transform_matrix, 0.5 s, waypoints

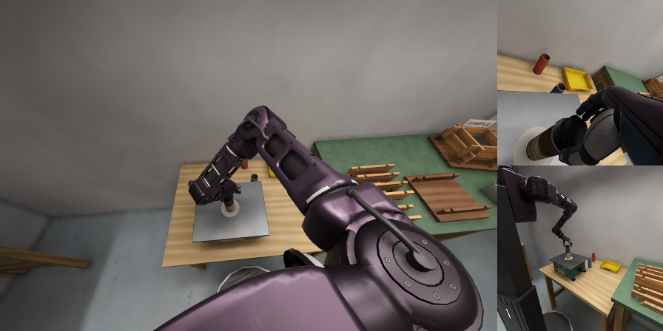R 441 -87 309, 0 0 -100, 42 -91 0, 50, tips 13 8 105, 17 71 106, 3 70 106, -10 71 102, -23 73 92. Base. Head -25 53. Camera 118 -34 932, 54 -25 -80, -42 -91 0
matrix: 0.909 0.418 0.000 0.441 0.418 -0.909 0.001 -0.087 0.000 -0.001 -1.000 0.309; gripper: 0.050; thumb: 0.013 0.008 0.105; index: 0.017 0.071 0.106; middle: 0.003 0.070 0.106; ring: -0.010 0.071 0.102; little: -0.023 0.073 0.092
base: 0.000 0.000 0.000
head: -0.434 0.929

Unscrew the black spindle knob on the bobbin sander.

matrix: 0.907 0.422 -0.001 0.441 0.422 -0.907 0.001 -0.086 -0.001 -0.001 -1.000 0.309; gripper: 0.035; thumb: 0.013 0.015 0.105; index: 0.017 0.063 0.106; middle: 0.003 0.064 0.106; ring: -0.010 0.065 0.102; little: -0.023 0.063 0.092
head: -0.433 0.929
